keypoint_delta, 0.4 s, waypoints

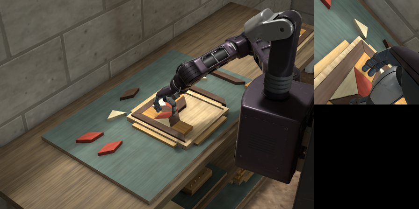R 21 1014 1327, 5 100 -4, -81 6 58, 48, tips 12 9 105, 20 70 106, 5 70 105, -8 34 56, -18 32 50. Base. Camera 1924, -1 60 80, 100 1 0

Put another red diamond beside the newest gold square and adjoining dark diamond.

R378503414497504507484498503t500499500i500500500m500500500r500500500l500500500 B500500500
